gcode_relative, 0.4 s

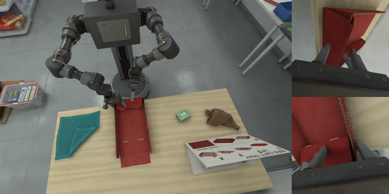R 601 -54 61, 18 27 -95, -11 -95 -29, 79. L 562 49 73, 74 -27 -62, 64 -1 77, 54. Base. Camera 1033 97 995, -45 5 -89, 15 99 -2

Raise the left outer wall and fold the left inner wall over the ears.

T1 G91 G1 X-1.7 Y-0.1 Z-6.0 A1.0 B-0.1 C2.2 S78.5
T2 G91 G1 X10.2 Y2.4 Z-0.6 A0.3 B12.4 C0.2 S66.3
